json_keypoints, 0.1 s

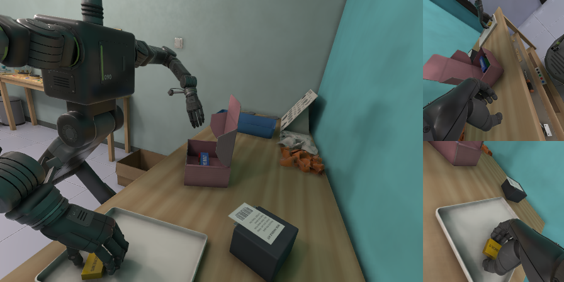R 334 -443 19, 0 0 -100, 91 41 0, 52, tips 15 13 125, 21 80 125, 4 81 126, -13 82 122, -28 84 110. L 322 275 104, 33 10 -94, -28 96 1, 29, tips 15 -25 124, 21 -69 125, 4 -69 125, -13 -70 121, -27 -72 109. Base. Camera 581 -698 423, -15 92 -37, 97 21 12
{"right": {"points": [333.4, -443.3, 139.3, 300.8, -458.2, 19.2, 366.8, -428.2, 19.4], "thumb": [14.7, 13.1, 124.7], "index": [21.3, 80.3, 125.4], "middle": [3.9, 80.8, 125.5], "ring": [-12.7, 81.6, 122.0], "little": [-27.8, 83.7, 109.5]}, "left": {"points": [282.2, 262.2, 216.3, 315.0, 298.2, 103.9, 328.8, 250.9, 103.6], "thumb": [15.3, -24.8, 124.2], "index": [21.2, -69.1, 125.3], "middle": [4.0, -68.9, 125.0], "ring": [-12.6, -70.2, 121.3], "little": [-27.2, -72.3, 109.5]}, "base": [0.0, 0.0, 0.000]}

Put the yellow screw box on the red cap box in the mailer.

{"right": {"points": [333.6, -444.0, 139.8, 300.8, -459.0, 19.7, 367.3, -428.8, 19.9], "thumb": [14.8, 13.2, 124.8], "index": [21.3, 80.5, 125.4], "middle": [3.9, 80.9, 125.5], "ring": [-12.7, 81.8, 122.1], "little": [-27.9, 83.7, 109.5]}, "left": {"points": [282.4, 262.1, 216.3, 315.1, 298.2, 103.8, 329.0, 250.7, 103.6], "thumb": [15.5, -24.5, 124.3], "index": [21.1, -69.1, 125.1], "middle": [4.0, -69.2, 125.4], "ring": [-12.6, -71.0, 121.3], "little": [-27.2, -72.1, 109.6]}, "base": [0.0, -0.1, 0.000]}
